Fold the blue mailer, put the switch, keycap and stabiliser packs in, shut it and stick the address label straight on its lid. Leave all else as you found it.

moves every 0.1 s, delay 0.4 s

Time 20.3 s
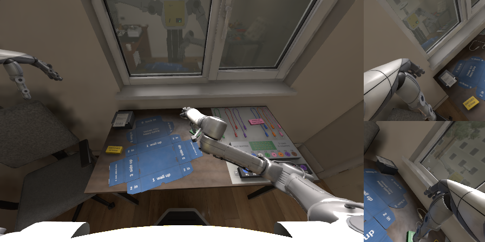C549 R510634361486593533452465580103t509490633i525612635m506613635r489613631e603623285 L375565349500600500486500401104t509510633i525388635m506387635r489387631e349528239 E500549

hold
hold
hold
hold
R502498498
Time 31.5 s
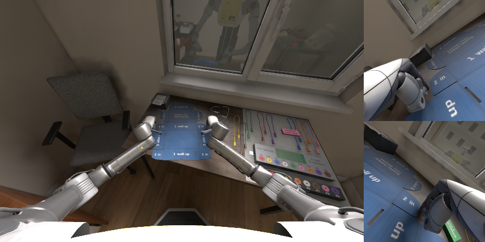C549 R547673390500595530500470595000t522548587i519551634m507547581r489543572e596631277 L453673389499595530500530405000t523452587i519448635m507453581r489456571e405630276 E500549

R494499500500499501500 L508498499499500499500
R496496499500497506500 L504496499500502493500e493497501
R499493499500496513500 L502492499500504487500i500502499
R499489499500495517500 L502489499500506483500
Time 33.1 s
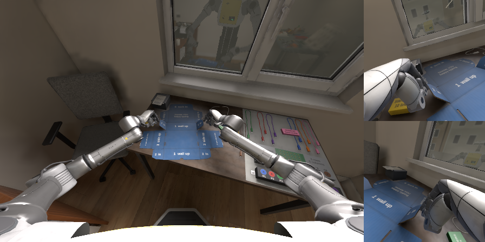C549 R541660391458588522486469594000t522548587i518554635m507547581r489543572e612619282 L460660390542588523488531406000t523452587i518447635m507453581r489456571e389618281 E500549

R478511498502486492500i501492497e495479526 L522510498502513508500i501505498
R480513499502486492500 L521513499502513508500i500501500
R483515499503486491500i501490497 L519516499503514508500i502509497
R481510500504486493500i501493497 L517517499504514508500i502510496
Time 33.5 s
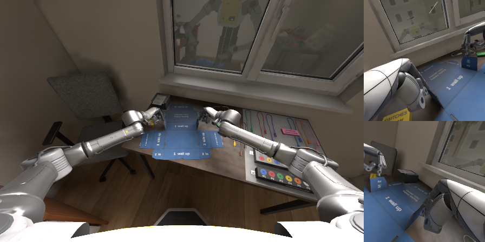C549 R533656391458589516467469589000t522548587i518555635m507547581r489543572e615609292 L468656390541590516468531411000t523452587i519449634m507453581r489456571e386607291 E500549

R483507497505486493500i501496499 L517508498505514507500
R485509496506486493500i500499500 L514509496506514507500i500504498
R488513497506486494500i500501501 L511512497506513506500
R492515498506490494500i499501501 L509515498506510506500
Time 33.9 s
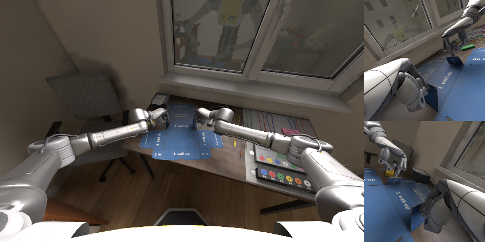C549 R523661390467594512444470578000t523548587i520546632m507547581r489543572e612601300 L477661389533593513446530422000t523452587i520453632m507453581r489456571e389600299 E500549

R495513498506496495500i499501500 L506514499506505506500
R501497495504505497500i499502501 L499497496504495504500
R508477493502513498500i499504501 L492477493501486501500e491522477
R514469489500518499500 L485468488500482500500
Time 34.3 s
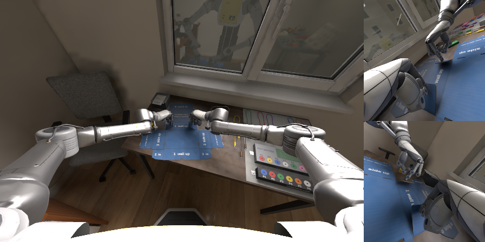C549 R518665390472595514429470564000t522547587i520546632m507547581r489543572e608595308 L482665389527595515431530435000t523452587i521459630m507453581r489456571e393595307 E500549

R517471485500519500500i499502501 L483470484501481500500i500499501
R520477480500519500500 L480477479501481500500i499497502
R522482474501519500500 L479482475500481500500i498493504
R523490468501519500500i500502501 L478490468500482500500i499493503
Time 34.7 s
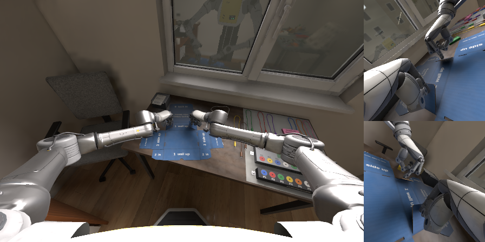C549 R519663388479596521433471568000t522547587i519549633m507547581r489543572e608602302 L481662387520596521434529431000t523452587i521459630m507453581r489456571e393601301 E500549

R523498462500518500500 L478498461500483500500
R522505457500516500500e506523457 L479506456500484500500i500498501e494523457
R521511454500515500500e504522454 L479511454500484501500e496523455
R521515452500515500500e501522451 L480514452500484501500e499522452
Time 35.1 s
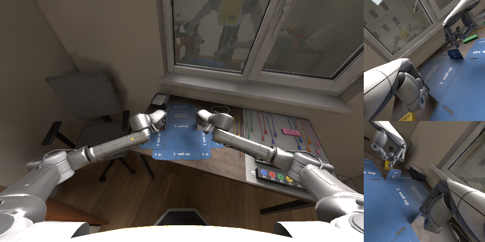C549 R528654379485595526453470583000t522548587i519550634m507547581r489543572e613612289 L473653379514596526455530416000t522452587i519452633m507453581r489456571e388610288 E500549

R521515452500516499500e498521449 L480515451500484500500e501521450
R520514452500516499500e496518448 L480515452500485500500
R519515454500515500500e495515450 L481515454500486500500
R516518463500512500500 L485518463500488501500
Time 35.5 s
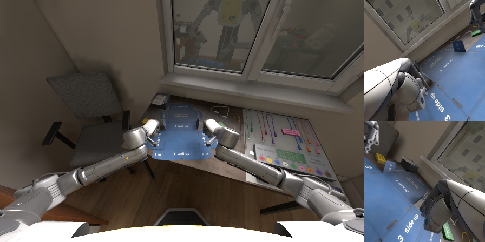C549 R538657362491595529474470592000t522548587i519551634m507547581r489543572e616622270 L464656361508595529475530408000t523452587i519449634m507453581r489456571e384619271 E500549

R511521474499508500500 L489521474499491501500
R506524486499505500500 L494524486
R502524495 L498524494500498500500
R500516499 L500516498
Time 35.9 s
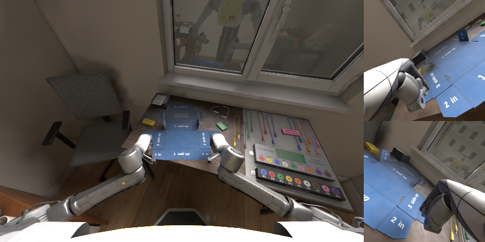C549 R546663344498595530494470595000t522548587i519551634m507547581r489543572e616629249 L455662342502595530495530405000t523452587i519449634m507453581r489456571e385627250 E500549

L500506499500500500500
hold
hold
Ri499501500
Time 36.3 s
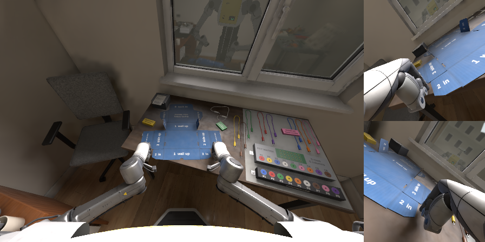C549 R549672339499596529500471596000t522548587i519551634m507547581r489543572e613633239 L453672337500595530501530405000t523452587i519449634m507453581r489456571e387630240 E500549

hold
L501499499
Ri499503501
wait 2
R498500499 L504499499
R495500499 L507499499
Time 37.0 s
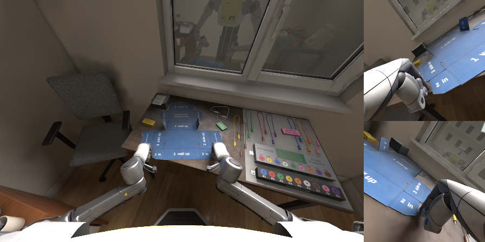C549 R549673339499596529499471596000t522548587i519550634m507547581r489543572e612633238 L453673337500596530501530404000t523452587i519449634m507453581r489456571e388631239 E500549

R494500499 L508499498e505503504
R494499499500499501500 L507499498500500499500e502501504
R497496499500497506500 L504497499500502493500
R499493499500496513500i500499500e515490496 L502493500500504487500
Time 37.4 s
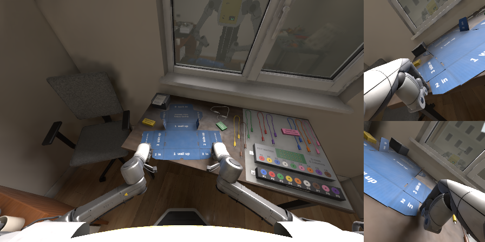C549 R548673339499596529499471596000t522548587i518553635m507547581r489543572e612633238 L454672337500596530501530404000t523452587i519449634m507453581r489456571e389631239 E500549

R498490499500495517500i500497499e519487494 L502490499501506483500
R497489498500494518500e518487493 L503488498501506481500i500502499
R495488498500494519500e515489493 L505487499500506481500
R492488499500493519500e513491495 L508488499500506482500
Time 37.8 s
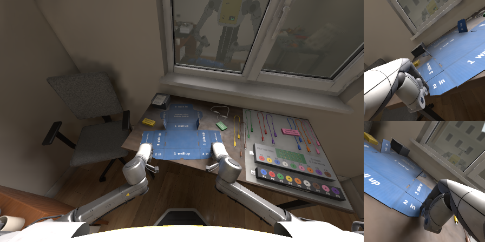C549 R547673339499596529499471596000t522548587i518554635m507547581r489543572e612633238 L456672337501596529501529404000t523452587i518447635m507453581r489456571e389631240 E500549

R488488499500492513500e512491504 L512488500500508488500i501507498
R484489499500491506500i501495498 L515489500500510494500
R482492500500488502500i501494498 L518491500500512498500
R480494500499486500500i501491497 L519494500499513499500i501505498
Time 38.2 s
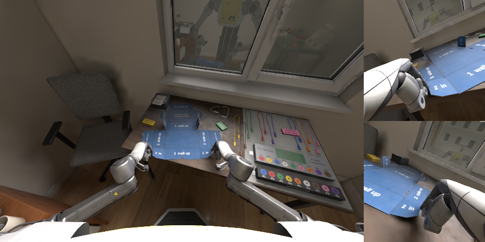C549 R547669339475593528499471596000t522548587i518557636m507547581r489543572e620627235 L456669337525592529501530405000t523452587i518446635m507453581r489456571e381625236 E500549

R479497499499485499500i502489496 L520496500499515500500
R478500499499485499500i502490497 L521499500499515501500
R478503499499486496500i501493498 L521502499500514504500
R478505498500486494500i501493498 L522504499500513507500i501505498
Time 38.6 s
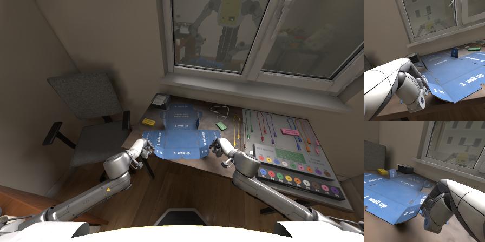C549 R543661340459588525491469595000t522548587i518556636m507547581r489543572e627622240 L460661339540588525493531405000t523452587i518447635m507453581r489456571e375620241 E500549

R479508498501486492500i501492497 L522507499501514508500
R479510498501486492500 L521510499502514508500i501507498
R480514498502487492500i502490496 L519513499502513508500i501508497
R481516499502487492500 L518515500502513508500i501509497
